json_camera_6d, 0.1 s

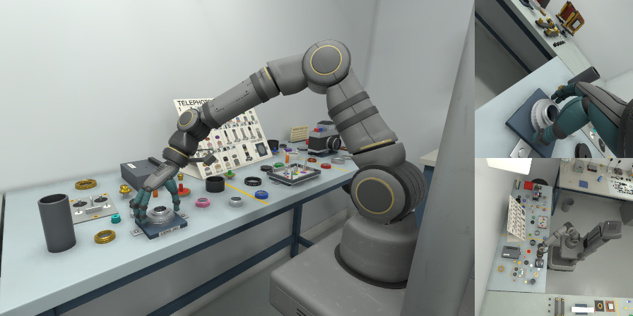R -177 124 585, -1 96 28, -76 17 -63, 68, tips 13 -1 105, 20 79 105, 6 80 106. Base. Camera 314, 2 -96 -27
{"arm": {"position": [-0.177, 0.124, 0.585], "rotation": [0.650, 0.223, -0.726, -0.760, 0.173, -0.627], "gripper": 0.068, "thumb": [0.013, -0.001, 0.105], "index": [0.020, 0.079, 0.105], "middle": [0.006, 0.080, 0.106]}, "base": [0.000, 0.000, 0.000]}

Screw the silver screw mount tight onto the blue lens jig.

{"arm": {"position": [-0.177, 0.123, 0.586], "rotation": [0.968, 0.082, -0.236, -0.249, 0.258, -0.934], "gripper": 0.068, "thumb": [0.013, -0.001, 0.105], "index": [0.020, 0.079, 0.106], "middle": [0.006, 0.081, 0.106]}, "base": [0.000, 0.000, 0.000]}
